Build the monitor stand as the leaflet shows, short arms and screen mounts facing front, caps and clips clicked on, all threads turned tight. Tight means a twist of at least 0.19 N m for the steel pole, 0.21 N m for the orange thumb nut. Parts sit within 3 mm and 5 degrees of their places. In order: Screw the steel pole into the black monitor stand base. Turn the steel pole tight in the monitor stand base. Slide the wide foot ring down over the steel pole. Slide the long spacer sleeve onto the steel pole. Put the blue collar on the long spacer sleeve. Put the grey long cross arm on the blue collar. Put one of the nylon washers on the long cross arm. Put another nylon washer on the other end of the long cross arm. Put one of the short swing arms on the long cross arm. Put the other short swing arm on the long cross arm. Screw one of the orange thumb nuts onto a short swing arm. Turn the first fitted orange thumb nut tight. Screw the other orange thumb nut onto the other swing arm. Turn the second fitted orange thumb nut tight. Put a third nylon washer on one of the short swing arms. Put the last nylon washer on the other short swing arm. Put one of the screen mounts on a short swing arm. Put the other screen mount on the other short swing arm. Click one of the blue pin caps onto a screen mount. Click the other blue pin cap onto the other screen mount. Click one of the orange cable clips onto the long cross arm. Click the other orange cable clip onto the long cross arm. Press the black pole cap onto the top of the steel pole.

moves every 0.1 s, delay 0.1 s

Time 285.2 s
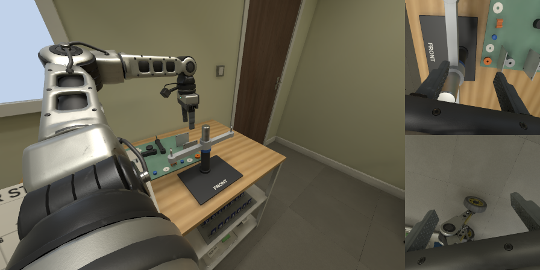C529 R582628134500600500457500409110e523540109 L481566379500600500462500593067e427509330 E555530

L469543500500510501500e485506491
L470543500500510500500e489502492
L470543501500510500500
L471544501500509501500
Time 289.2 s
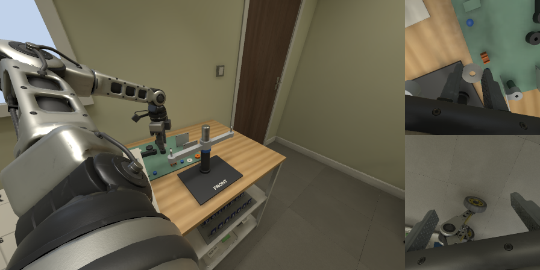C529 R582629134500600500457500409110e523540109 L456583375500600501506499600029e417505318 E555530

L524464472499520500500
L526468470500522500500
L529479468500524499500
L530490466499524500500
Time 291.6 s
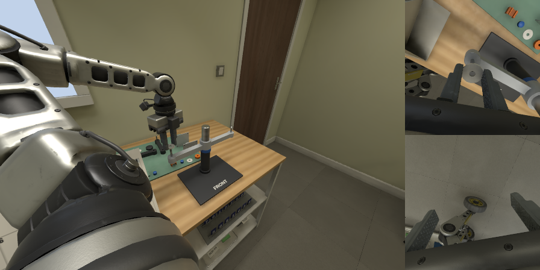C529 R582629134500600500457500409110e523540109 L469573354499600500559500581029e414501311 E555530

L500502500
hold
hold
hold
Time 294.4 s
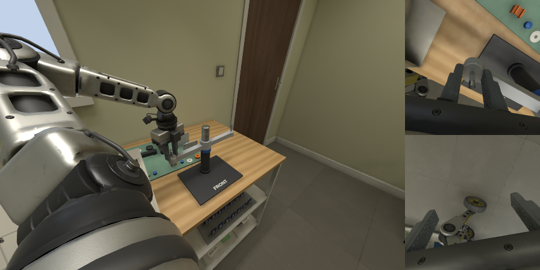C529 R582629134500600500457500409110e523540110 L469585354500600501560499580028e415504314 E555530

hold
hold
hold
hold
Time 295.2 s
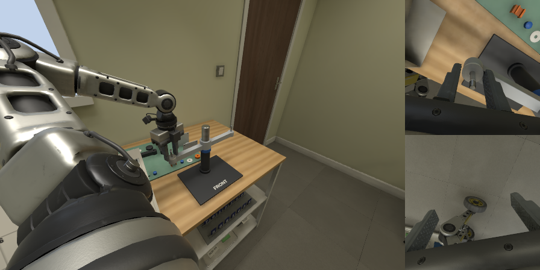C529 R582629134500600500457500409110e523540109 L469585353499600501559500580046e414504314 E555530

hold
hold
hold
L500499501
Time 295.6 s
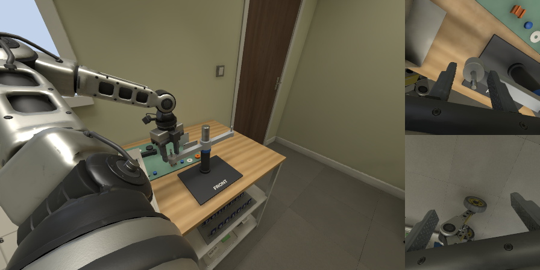C529 R582629134500600500457500409110e523540110 L469585353499600501559500580047e414503314 E555530

L500488500
L499475501
L495465503500501501500
L488463506501502502500
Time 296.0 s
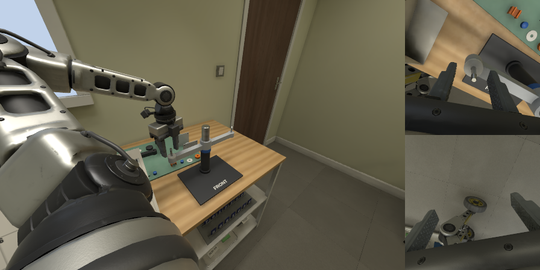C529 R582629134500600500457500409110e523540109 L468577354499600501560500580047e414502312 E555530

L474480512502504503500
L461501518504506504500
L457515520504507505500
L458520519504507505500
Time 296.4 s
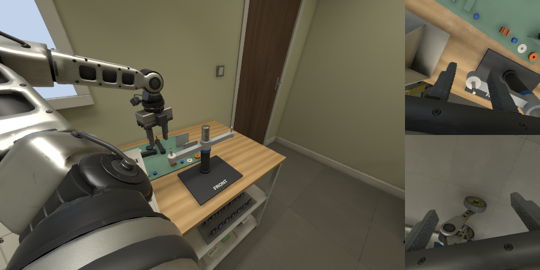C529 R582629134500600500457500409110e523540109 L453572361494600506566500575047e410501305 E555530

L464526517504506505500
L471530514504505504500
L480529510503504503500
L487522506
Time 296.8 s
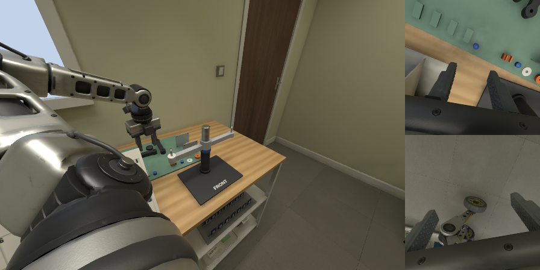C529 R582629134500600500457500409110e523540109 L440585367489599512572500569047e409504305 E555530

L494512503501501501500
hold
L500500499
hold
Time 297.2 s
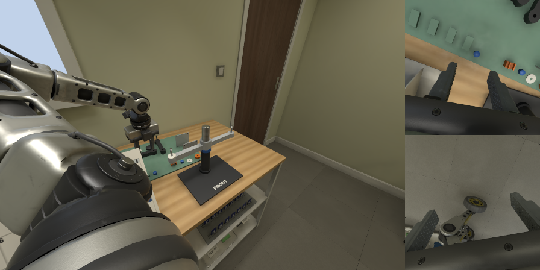C529 R582629134500600500457500409110e523540109 L438588368488598513573500569047e409504306 E555530

B501500500
B507500500
B520500500
B534500500
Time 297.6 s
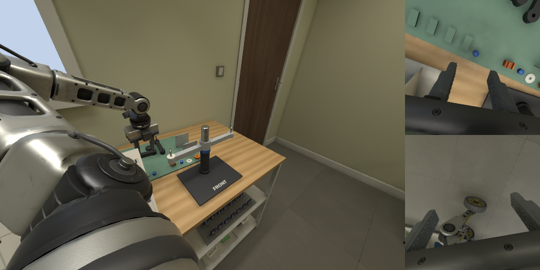C529 R582629134500600500457500410110e524540110 L438588368488598513573500569047e410504306 E555530

B546500500
B554500500
B559500501
B560500501
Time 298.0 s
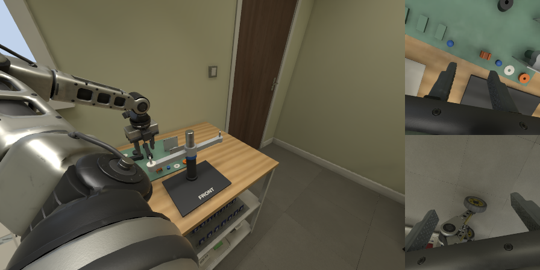C529 R582629134500600500457500409110e523540110 L438588368488598513573500569047e409504306 E555530

B556500500
B549500500
B540500500
B528500500
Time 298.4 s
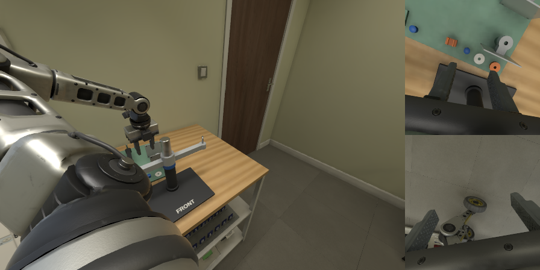C529 R582629134500600500458500409110e523540109 L438588368488598513573500569047e409504305 E555530

B514500500
hold
hold
hold
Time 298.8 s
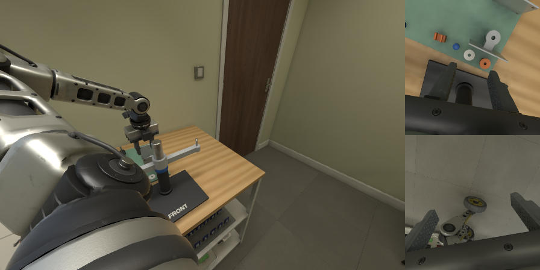C529 R582629134500600500457500409110e523540110 L438588368488598513573500569047e409504306 E555530

hold
hold
hold
L499512500500500500490
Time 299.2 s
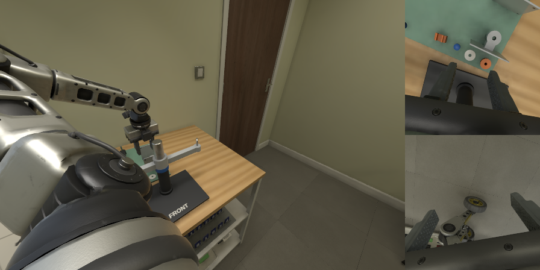C529 R582629134500600500457500409110e523540109 L438588368488598513573500569047e409504306 E555530

L499523501
L499526501
L499522501
L499513500
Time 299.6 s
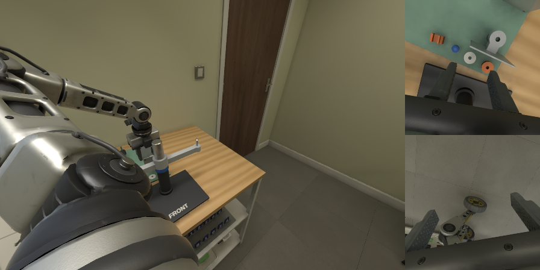C529 R582629134500600500457500409110e523540109 L438598368488598513573500569037e410507310 E555530

hold
L500500500
hold
hold
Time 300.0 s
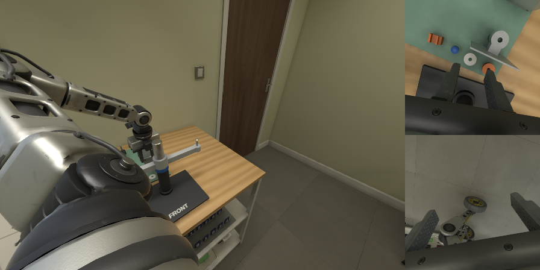C529 R582629134500600500457500409110e523540109 L438599368488598513573500569037e410507310 E555530

hold
L500511500500502500500
L500523500500505500500
L500530500500505500500
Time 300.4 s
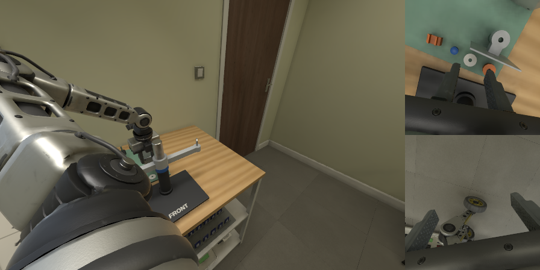C529 R582629134500600500457500409110e523540110 L438604368488598513575500566037e410509312 E555530

L500532500500503500500
L500533500
L500532500
L500526500
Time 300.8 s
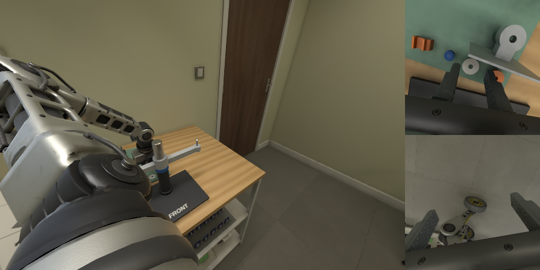C529 R582629134500600500457500409110e523540109 L437618368489599513577500564037e413514319 E555530

L500518500
L500511500
L500508500
L500508500
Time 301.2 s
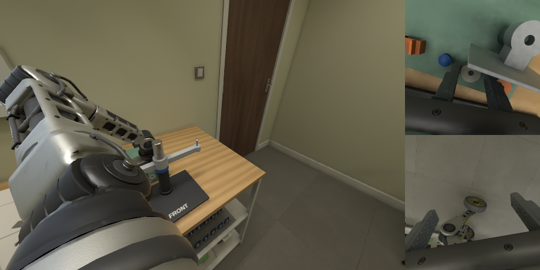C529 R582629134500600500457500409110e523540109 L438624368489599513577500564037e414517322 E555530

L500507500
hold
L500501500
hold
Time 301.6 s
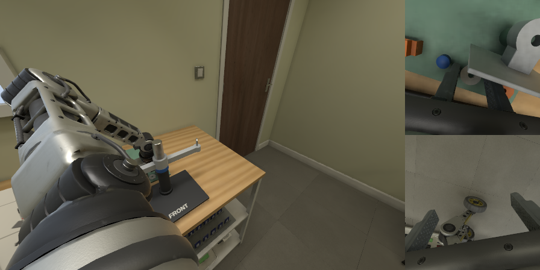C529 R582629134500600500457500409110e523540110 L438626368489598513577500564037e415518323 E555530

hold
L500501500500500500462
hold
hold
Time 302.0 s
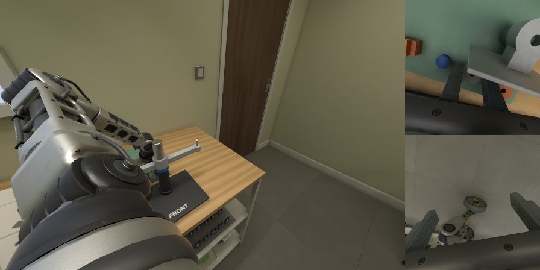C529 R582629134500600500457500409110e523540110 L438626368489598514577500564028e415518323 E555530

hold
hold
hold
L499494500
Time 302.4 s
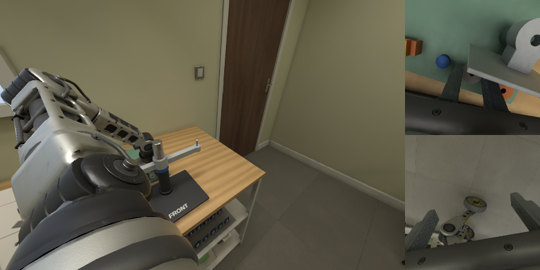C529 R582629134500600500457500409110e523540110 L438626368489598514577500564028e415518323 E555530

L499481500
L500466500e491485482
L500455499e489483477
L500450500
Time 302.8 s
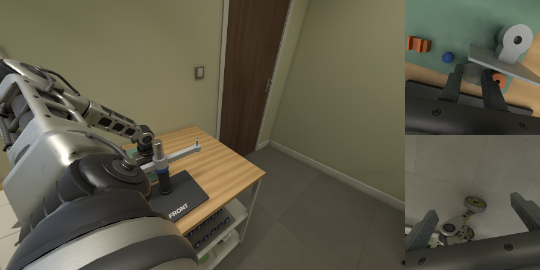C529 R582629134500600500457500409110e523540109 L437613368489598514577500564028e411512316 E555530

L500449500
L501449500
L501449500
L508452499500506500500
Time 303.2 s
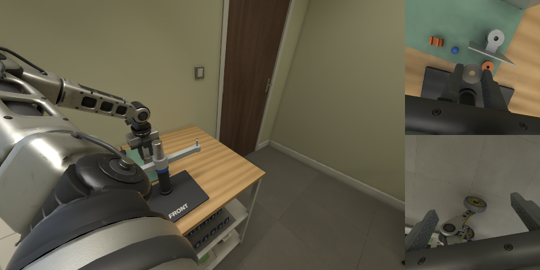C529 R582629134500600500457500409110e523540109 L438590368489598514577500564028e409505306 E555530

L520458499500515500500
L532468499499523500500
L541480498499529500500
L545489497500533499500
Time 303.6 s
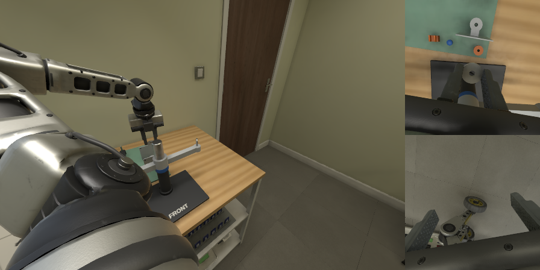C529 R582629134500600500457500409110e523540109 L450575367493598516593501536028e409504305 E555530

L545492497500534499500
L545492497500533500500
L546492496500533500500
L546492496500533499500
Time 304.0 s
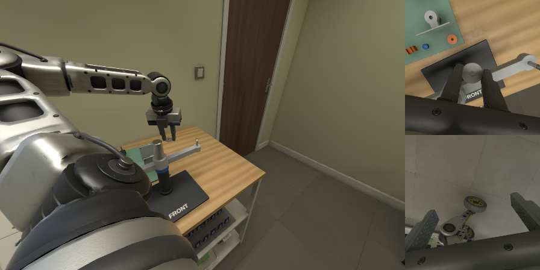C529 R582629134500600500457500409110e523540109 L471571366502598517599501485028e412509314 E555530

L544492496500532499500
L538494497500528500500
L530496497500522500500
L519497498500514499500
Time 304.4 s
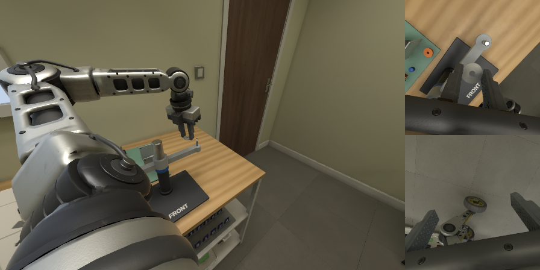C529 R582629134500600500457500409110e523540109 L487568364509598515584500445028e417517325 E555530

L508498499
L501499500500501500500
hold
hold
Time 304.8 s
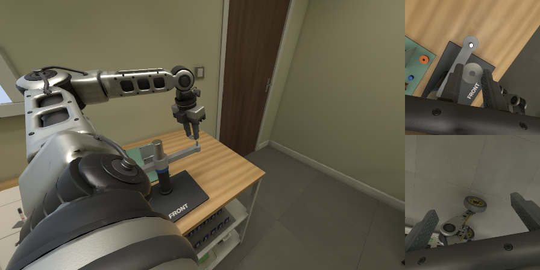C529 R582629134500600500457500409110e523540109 L489568364510598514580500441028e418518326 E555530

L503502508
L507503516
L508505519
L506507517
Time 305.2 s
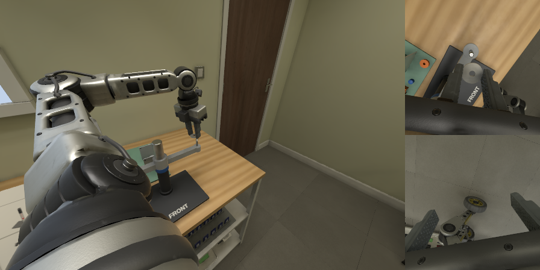C529 R582629134500600500457500409110e523540109 L492569369510599514581500441028e421522330 E555530

L504507511
L503508506
L501508503
L500508500
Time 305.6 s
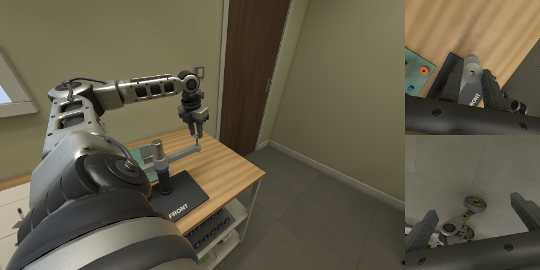C529 R582629134500600500457500409110e523540109 L493572373510598514581500441028e423525332 E555530

hold
L500501500
hold
L500500500
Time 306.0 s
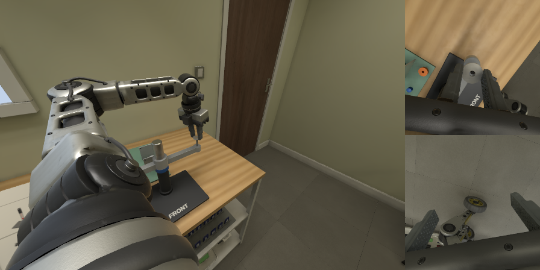C529 R582629134500600500457500409110e523540109 L493574373510598514581500441028e423524332 E555530

hold
hold
hold
L500502500
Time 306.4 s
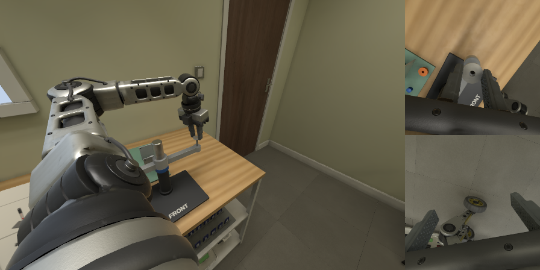C529 R582629134500600500457500409110e523540109 L493574373510598514581500441028e423524332 E555530

L500504500
L500505500
L500505500
L500505500
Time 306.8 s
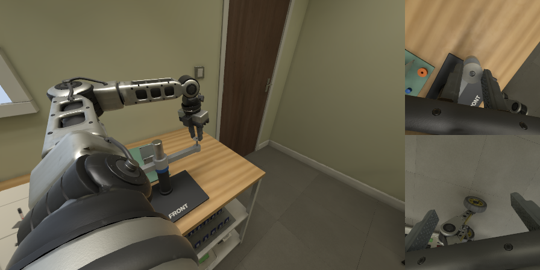C529 R582629134500600500457500409110e523540109 L493575373510598514581500441028e423524332 E555530

L500504500
L500504500
L500505500
L500505500
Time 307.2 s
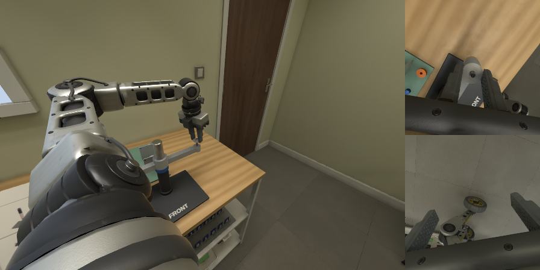C529 R582629134500600500457500409110e523540109 L493578373510598514581500441028e423524332 E555530

L500505500
L500505500
L499506500
L499506500
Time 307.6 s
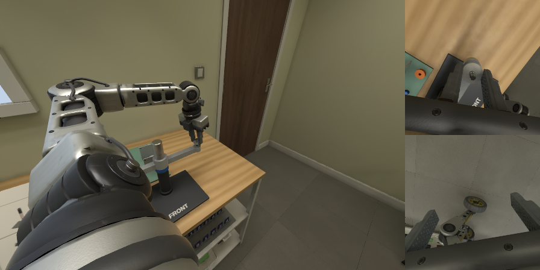C529 R582629134500600500457500409110e523540109 L493580373510598514581500441028e423524332 E555530

L500505500
L500505500
L500506500
L500506500
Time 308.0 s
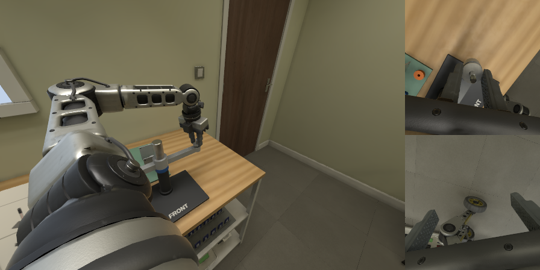C529 R582629134500600500457500409110e523540109 L493582373510598514581500441028e423524332 E555530

L500505500
L500505500
L500506500
L499507500
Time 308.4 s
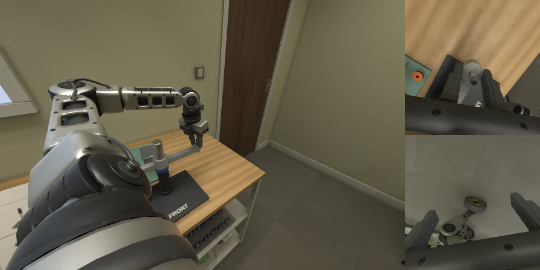C529 R582629134500600500457500409110e523540109 L493584373510598514581500441028e423524332 E555530

L500500500
hold
hold
hold
